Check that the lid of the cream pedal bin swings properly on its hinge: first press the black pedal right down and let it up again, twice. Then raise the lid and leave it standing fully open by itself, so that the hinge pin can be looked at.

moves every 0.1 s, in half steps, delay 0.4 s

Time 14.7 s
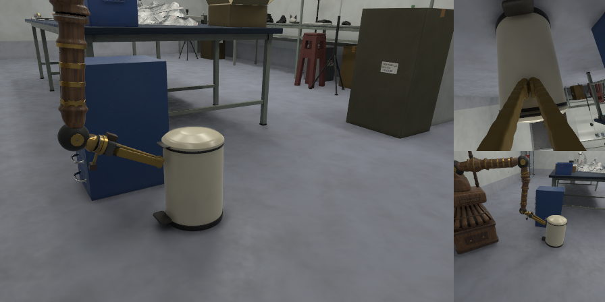C521 R439631559574544551444500583000

R504482502
R505464505
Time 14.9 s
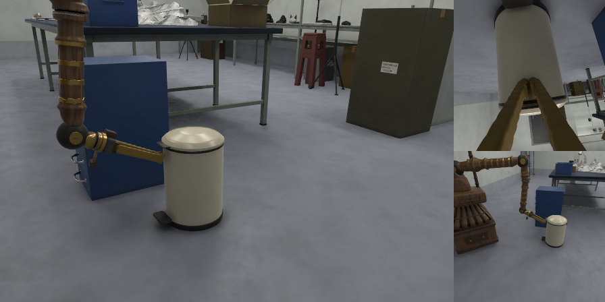C521 R440629559575543551444500583000

R506452503
R502448500
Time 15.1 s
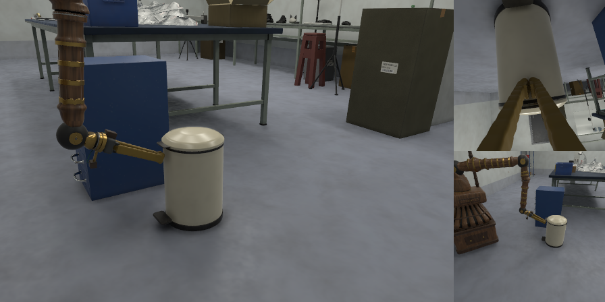C521 R440629559575543551444500583000

R504438502
R506428503
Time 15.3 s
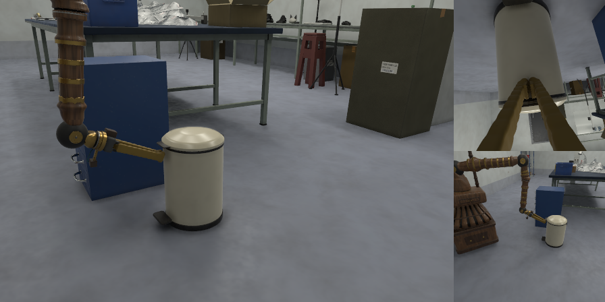C521 R440625560575542551444500583000

R513414508
R520404515
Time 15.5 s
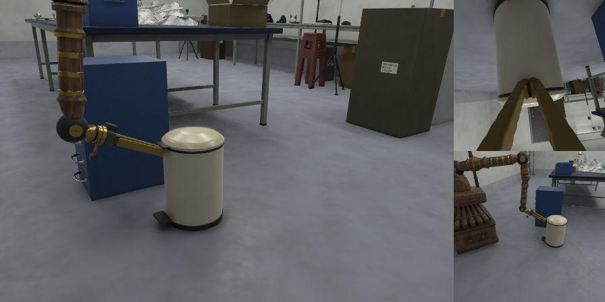C521 R441620560575542551444500583000

R530400520
R535402525
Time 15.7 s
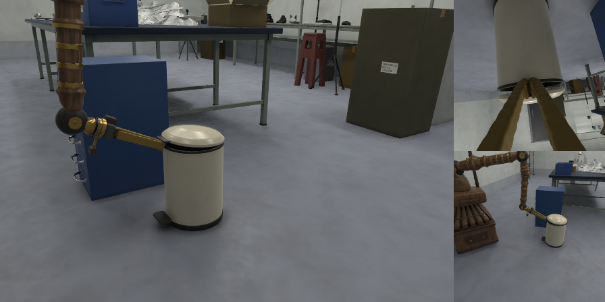C521 R441612560575542551443500583000

R543404529
R548408532
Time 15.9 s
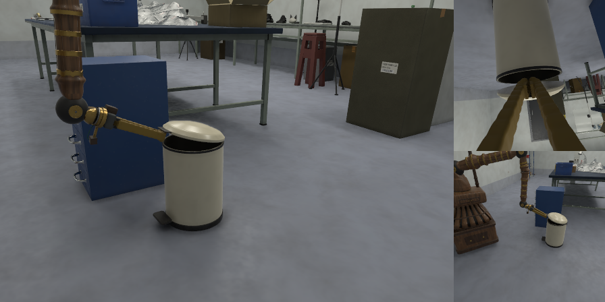C521 R443602561575542551443500583000

R556414537
R561418542
